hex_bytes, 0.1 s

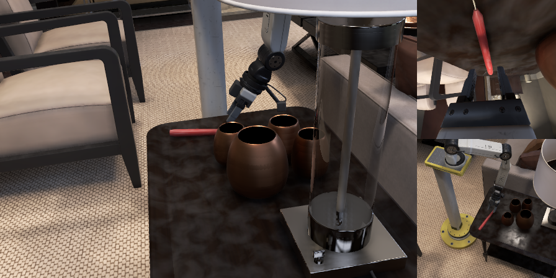R 24 486 993, -56 83 3, -5 0 -100, 38. Camera 1069, -4 49 87, 100 8 0

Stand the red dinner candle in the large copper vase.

80080080080080080070F
